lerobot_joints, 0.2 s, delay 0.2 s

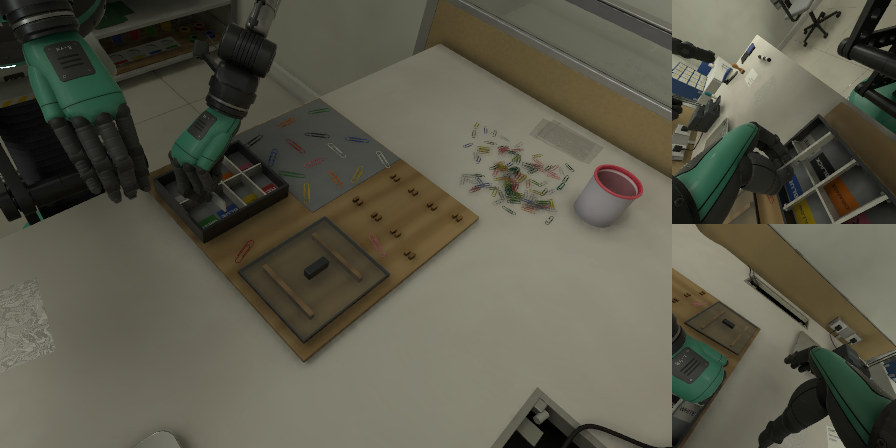R joints 115 28 -85 125 -112 97 -86, 430 10 207, 0 0 -100, 100 0 0, 96, tips 15 -12 123, 21 106 124, 4 106 125, -13 107 122, -28 104 102. L joints -30 127 27 130 118 -25 -46, 407 132 60, 15 8 -99, -5 100 7, 0, tips 15 -40 123, 21 -54 123, 4 -54 123, -10 -40 62, -21 -39 56. Torso joints 163. Camera 892 -104 609, -43 49 -75, 64 76 13
{"right_j1.pos": 114.9, "right_j2.pos": 28.4, "right_j3.pos": -84.8, "right_j4.pos": 125.1, "right_j5.pos": -112.4, "right_j6.pos": 96.8, "right_j7.pos": -85.6, "right_grip.pos": 100, "right_thumb_x.pos": 14.9, "right_thumb_y.pos": -12.0, "right_thumb_z.pos": 123.1, "right_index_x.pos": 21.1, "right_index_y.pos": 105.6, "right_index_z.pos": 124.2, "right_middle_x.pos": 3.9, "right_middle_y.pos": 106.3, "right_middle_z.pos": 125.3, "right_ring_x.pos": -12.6, "right_ring_y.pos": 106.7, "right_ring_z.pos": 121.6, "right_little_x.pos": -28.2, "right_little_y.pos": 104.3, "right_little_z.pos": 102.2, "left_j1.pos": -30.4, "left_j2.pos": 127.4, "left_j3.pos": 27.2, "left_j4.pos": 129.8, "left_j5.pos": 117.6, "left_j6.pos": -25.0, "left_j7.pos": -46.2, "left_grip.pos": 0, "left_thumb_x.pos": 15.0, "left_thumb_y.pos": -39.8, "left_thumb_z.pos": 123.4, "left_index_x.pos": 21.0, "left_index_y.pos": -54.4, "left_index_z.pos": 122.7, "left_middle_x.pos": 3.6, "left_middle_y.pos": -54.4, "left_middle_z.pos": 122.8, "left_ring_x.pos": -9.7, "left_ring_y.pos": -40.1, "left_ring_z.pos": 62.0, "left_little_x.pos": -20.7, "left_little_y.pos": -39.3, "left_little_z.pos": 56.1, "t1.pos": 163.1}

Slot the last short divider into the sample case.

{"right_j1.pos": 114.9, "right_j2.pos": 28.3, "right_j3.pos": -84.8, "right_j4.pos": 125.1, "right_j5.pos": -112.4, "right_j6.pos": 96.8, "right_j7.pos": -85.6, "right_grip.pos": 100, "right_thumb_x.pos": 14.9, "right_thumb_y.pos": -12.0, "right_thumb_z.pos": 123.1, "right_index_x.pos": 21.1, "right_index_y.pos": 105.6, "right_index_z.pos": 124.3, "right_middle_x.pos": 3.9, "right_middle_y.pos": 106.3, "right_middle_z.pos": 125.3, "right_ring_x.pos": -12.6, "right_ring_y.pos": 106.7, "right_ring_z.pos": 121.6, "right_little_x.pos": -28.2, "right_little_y.pos": 104.3, "right_little_z.pos": 102.2, "left_j1.pos": -31.0, "left_j2.pos": 128.1, "left_j3.pos": 27.3, "left_j4.pos": 129.7, "left_j5.pos": 117.4, "left_j6.pos": -24.2, "left_j7.pos": -45.8, "left_grip.pos": 0, "left_thumb_x.pos": 15.6, "left_thumb_y.pos": -43.6, "left_thumb_z.pos": 122.0, "left_index_x.pos": 20.8, "left_index_y.pos": -51.4, "left_index_z.pos": 121.1, "left_middle_x.pos": 3.8, "left_middle_y.pos": -52.5, "left_middle_z.pos": 122.0, "left_ring_x.pos": -9.9, "left_ring_y.pos": -40.9, "left_ring_z.pos": 61.6, "left_little_x.pos": -20.2, "left_little_y.pos": -39.2, "left_little_z.pos": 56.1, "t1.pos": 163.1}
